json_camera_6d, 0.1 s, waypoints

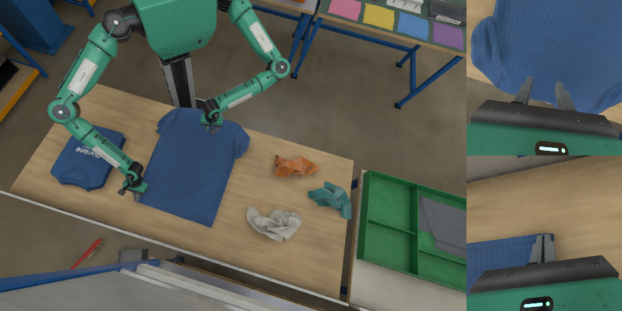R -513 227 1269, -19 74 64, -96 -29 4, 3. L -116 -146 1321, -7 37 93, -99 -12 -3, 44. Base. Camera 2123, 8 -37 -93
{"right": {"position": [-0.513, 0.227, 1.269], "rotation": [-0.213, 0.610, -0.764, -0.958, -0.285, 0.039], "gripper": 0.003}, "left": {"position": [-0.116, -0.146, 1.321], "rotation": [-0.103, 0.920, -0.377, -0.992, -0.121, -0.025], "gripper": 0.044}, "base": [0.000, 0.000, 0.000]}

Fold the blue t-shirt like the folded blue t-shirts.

{"right": {"position": [-0.513, 0.227, 1.269], "rotation": [-0.200, 0.612, -0.765, -0.961, -0.273, 0.034], "gripper": 0.006}, "left": {"position": [-0.175, -0.166, 1.338], "rotation": [-0.103, 0.920, -0.378, -0.992, -0.122, -0.026], "gripper": 0.044}, "base": [0.000, 0.000, 0.000]}
